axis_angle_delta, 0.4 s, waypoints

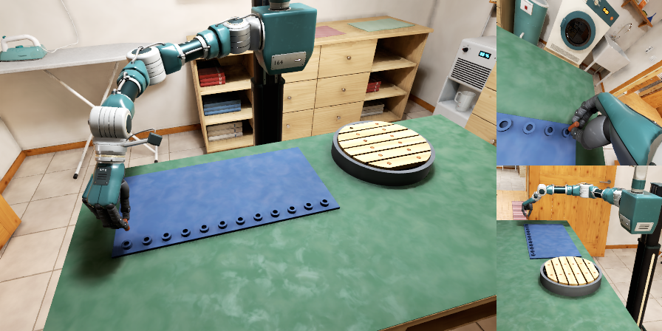R 619 -571 97, 0 0 -100, 93 -36 0, 4, tips 15 37 124, 24 58 125, 7 54 125, -10 40 62, -22 39 56. Base. Camera 1127 -379 586, -78 17 -61, 24 97 -4

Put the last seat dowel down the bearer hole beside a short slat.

position: -1.4 9.6 2.1; rotation: -0.01 -0.02 1.00 6.0; gripper: 0.0; thumb: 0.0 0.4 -0.1; index: -0.1 -0.2 -0.1; middle: 0.0 -0.1 0.0; ring: 0.0 0.1 -0.1; little: 0.0 0.0 -0.1
